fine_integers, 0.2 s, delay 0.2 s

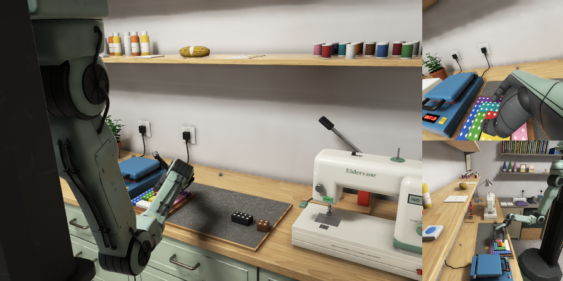R 690 160 88, 19 75 -64, 97 -24 1, 30, tips 19 23 149, 19 90 150, 8 53 86, -13 48 79. Base. Camera -400 -419 632, 90 31 -29, 31 -95 -4
69030,15996,8785,-19292,-15142,-9101,2986,1900,2273,14919,1933,8994,15031,818,5343,8597,-1334,4839,7931,0,0,0

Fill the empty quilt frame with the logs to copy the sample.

70422,10732,14187,-19278,-15145,-9096,3877,1906,1664,14853,1929,9529,15028,818,5279,8900,-1336,4837,7951,-1,0,0
